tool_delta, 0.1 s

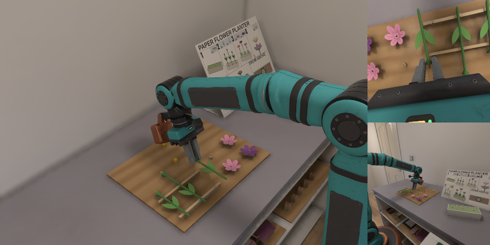R 25 759 871, 28 92 -27, -66 -2 -75, 16. Camera 819, -1 58 81, 100 1 0

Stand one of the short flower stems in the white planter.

R522433482500484494494
